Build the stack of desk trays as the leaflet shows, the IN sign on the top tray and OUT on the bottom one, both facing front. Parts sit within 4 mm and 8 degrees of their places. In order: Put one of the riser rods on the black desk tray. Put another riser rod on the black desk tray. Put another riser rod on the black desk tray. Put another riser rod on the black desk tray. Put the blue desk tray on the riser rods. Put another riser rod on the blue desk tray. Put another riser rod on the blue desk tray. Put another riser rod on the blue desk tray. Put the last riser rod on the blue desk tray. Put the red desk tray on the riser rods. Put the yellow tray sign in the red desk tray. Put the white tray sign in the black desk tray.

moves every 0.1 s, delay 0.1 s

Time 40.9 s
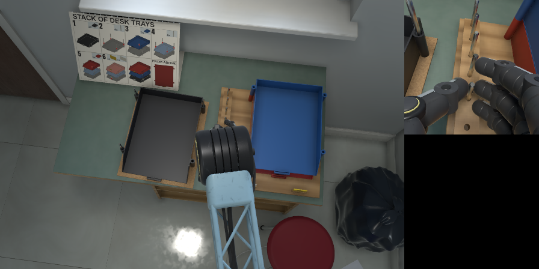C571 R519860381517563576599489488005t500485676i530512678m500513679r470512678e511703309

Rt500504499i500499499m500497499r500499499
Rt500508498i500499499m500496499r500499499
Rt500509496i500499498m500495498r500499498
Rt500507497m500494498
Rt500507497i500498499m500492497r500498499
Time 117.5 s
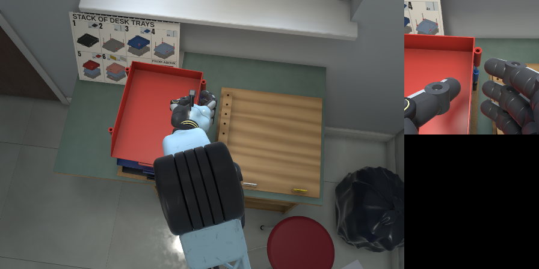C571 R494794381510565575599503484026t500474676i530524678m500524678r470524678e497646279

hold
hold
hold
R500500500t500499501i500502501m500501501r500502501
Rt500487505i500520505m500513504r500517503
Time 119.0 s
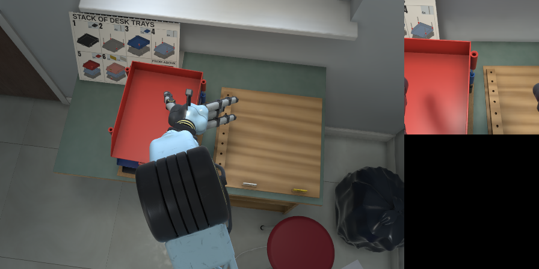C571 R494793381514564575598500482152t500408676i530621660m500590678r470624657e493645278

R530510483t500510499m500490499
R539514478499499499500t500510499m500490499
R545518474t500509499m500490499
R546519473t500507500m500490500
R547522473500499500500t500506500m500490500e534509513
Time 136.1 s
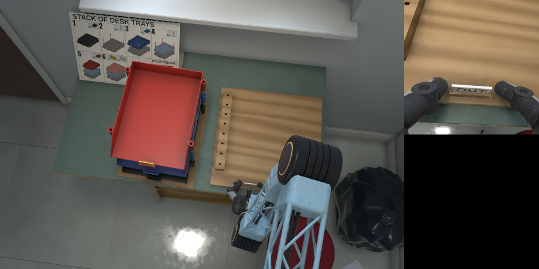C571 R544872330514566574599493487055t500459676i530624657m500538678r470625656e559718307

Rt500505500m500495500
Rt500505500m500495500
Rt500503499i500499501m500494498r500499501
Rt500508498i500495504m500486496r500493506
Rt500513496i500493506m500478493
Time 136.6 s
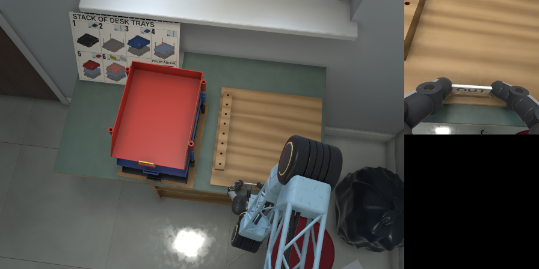C571 R544872330514566574599493487046t500464676i530624658m500533678r470625657e559718307

Rt500514496i500493506r500492506
Rt500515496i500492506m500478494r500492506
Ri500492506r500492506
R500497500i500492506r500492505
R500490500i500492505r500492505e497490500
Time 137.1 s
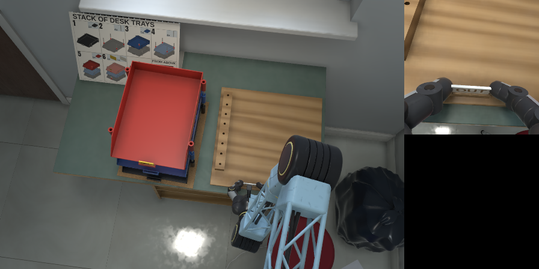C571 R544872330514566574599493487044t500465675i530612667m500532677r470612667e559718307

R497483499i500493504r500492505e494484500
R489481497501500499500i500497502r500492505
R478486493502501499500i500495503r500492505
R463494487504501499500m500479494r500493504
R451499484505501498500i500497501
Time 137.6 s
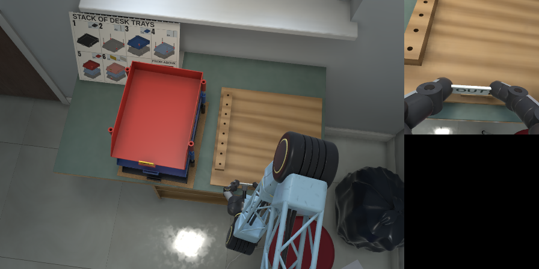C571 R538865328515564575599493487044t500465675i530604673m500532678r470600674e555712308

R445501481505501498500i500498501r500498501
R443501481506501498500
R444502481506500498500i500496502r500499500e453532505
R443503482506500498500i500498501
R442502484506501498500
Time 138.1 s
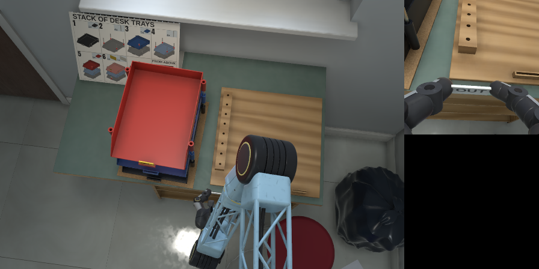C571 R510865319517557581598491485044t500465675i530599675m500532678r470596676e536726312

R442502487506501498500i500498500r500498500
R442502492506501497500
R441502498506501498500
R441502504506500498500i500498501
R442501508506500498500
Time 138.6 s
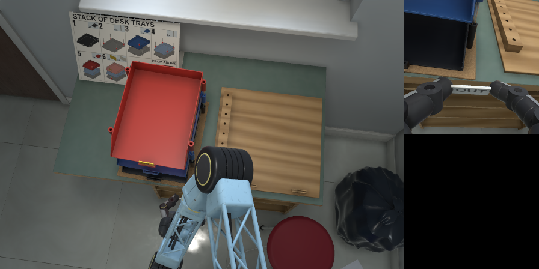C571 R480866315521548585598488482044t500465675i530597675m500532678r470594676e513740310

R442501509505500498500
R445502511505500499500
R454503515504500499500
R467503521503500499500
R484504528502500500500
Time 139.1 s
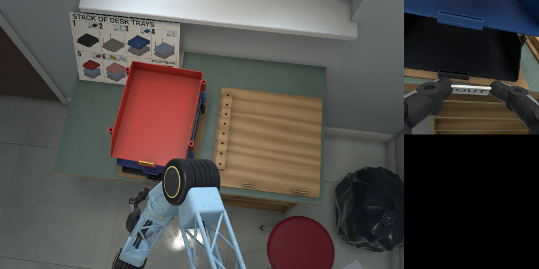C571 R454867322524540589597486480044t500465675i530595676m500532677r470594676e493747305

R498504531
R505504527
R505502520
R503502513
R502501510
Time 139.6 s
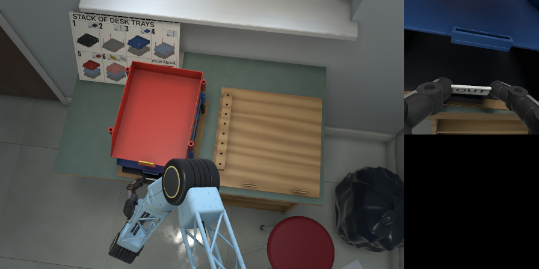C571 R452869335524538589597487480044t500465675i530595676m500532678r470594676e492747305

hold
hold
hold
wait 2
R500501500501500499500
R501502498502500497500
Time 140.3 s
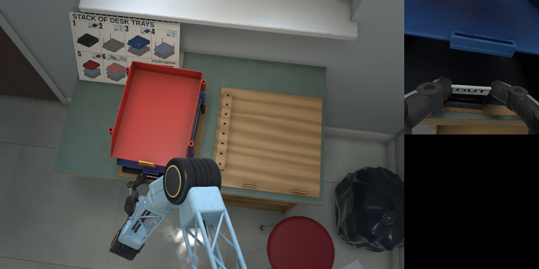C571 R453869336524538589597487480044t500465675i530595676m500532678r470594676e493747306

R502504496503500496500
R503505496504500495500
R503504496504500494500
R500504497
R497503498
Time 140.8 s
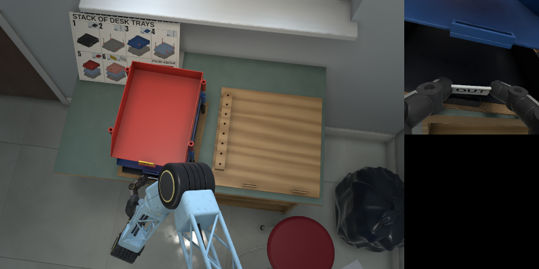C571 R454871335526532591596481479044t500465675i530595676m500532677r470594676e489751303

R496503500
R496501500499501500500
R496500500494501501500
R496499502489502502500
R497498504484502503500
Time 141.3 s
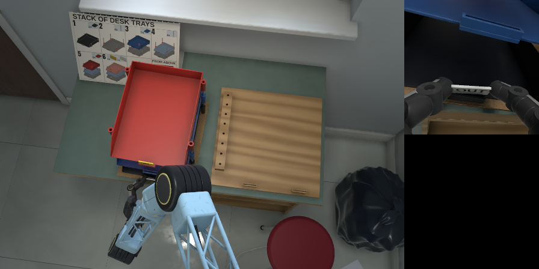C571 R452872335527534590596479479044t500465675i530595676m500532678r470594676e488752303

R498498505482503503500
R499498506482502503500
R499498505484502504500
R500499504489501504500
R500499503493501504500
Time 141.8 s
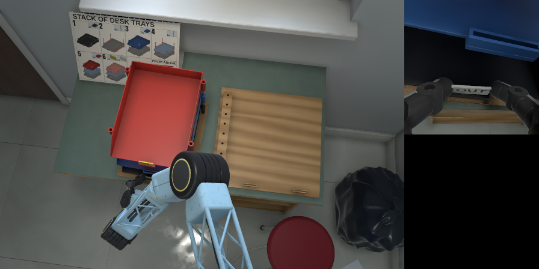C571 R451872337529558576596478481044t500465675i530595676m500533678r470594676e499741308

R501501501497500507500
R502501500500500510500
R503502499502500510500t500513497m500479494
R503503500502500507500
R502503500501500504500
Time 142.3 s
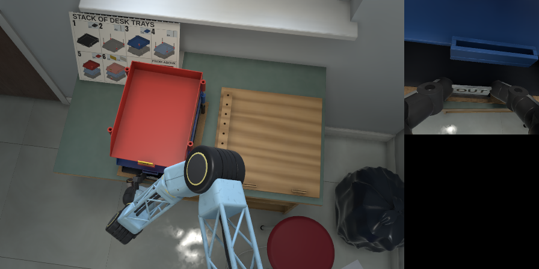C571 R451872337521565573598490481044t500465675i530595676m500533678r470594676e507739310

R502502500
hold
hold
hold
hold
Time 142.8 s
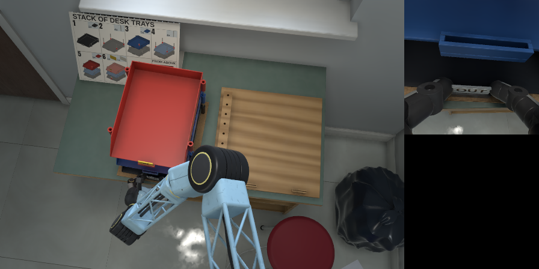C571 R452873337519565573598493481044t500465675i530595676m500533678r470594676e509739310

Rt500506499m500490498
Rt500501500m500499500
Rt500499500m500501500
hold
Rt500499500m500501500
Rt500499500i500502499r500502499
Rt500495500i500504498m500505500r500504498
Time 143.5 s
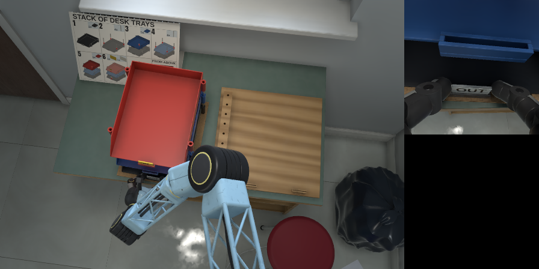C571 R452873337519565573598493481048t500463676i530595676m500535678r470594676e509739310

Rt500493500i500515492m500506500r500514493
Rt500494500i500520489m500505500r500522488
R500500500t500497500i500519488m500502500r500520488
Ri500513490r500514490
Ri500505496r500509493
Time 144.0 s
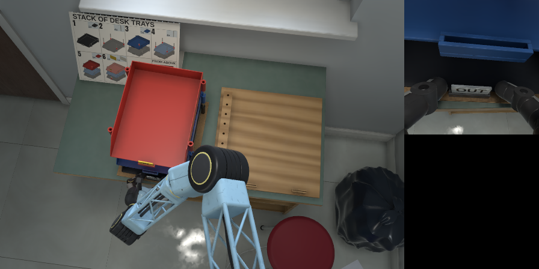C571 R452873337519565573598493480059t500457676i530616665m500540678r470615665e509739310

R500498497i500505496r500506495
R499495491i500505496
R497491484i500505496r500502498
R496490478i500504496
R495486471
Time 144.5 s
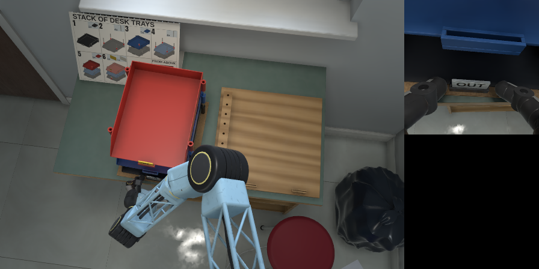C571 R451871334519565573598493481059t500457676i530622660m500540678r470624658e509739310

R493482464
R493475463t500497500m500504500
R494469470t500493500m500507500
R497470479t500491500m500510500
R498478487
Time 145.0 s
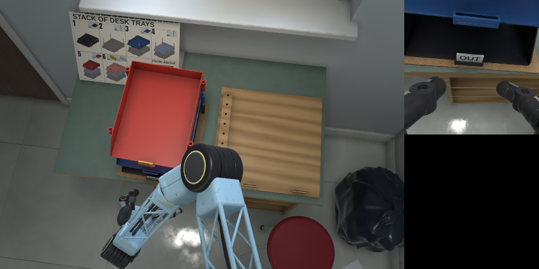C571 R448861317518565573598494481065t500455676i530625657m500543678r470625657e505734310

R499488493t500495500
R499495497
hold
hold
hold
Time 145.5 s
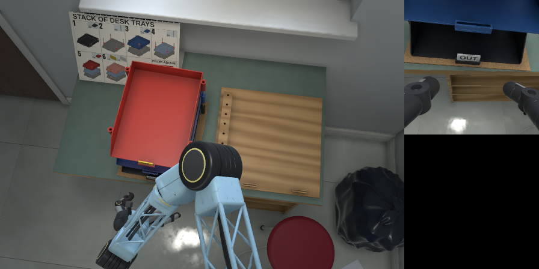C571 R448854314519565573598493481079t500448676i530625657m500550678r470625657e504730310

hold
hold
hold
hold
hold
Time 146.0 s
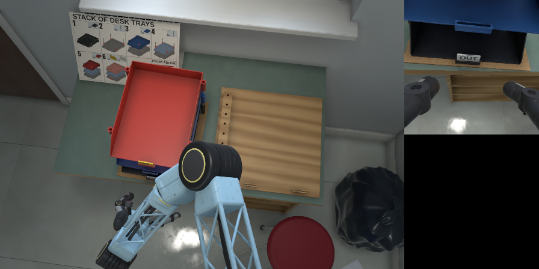C571 R448854314519565573598493481079t500448676i530625657m500550678r470625657e504730310

hold
hold
hold
hold
hold
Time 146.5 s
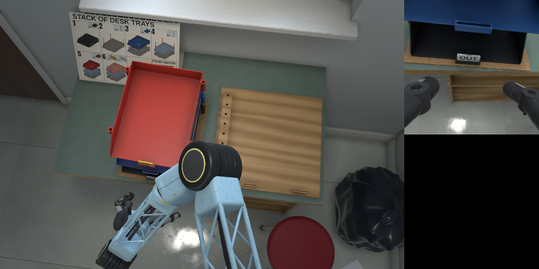C571 R448854314519565573598493481079t500448676i530625657m500550678r470625657e504730310

done
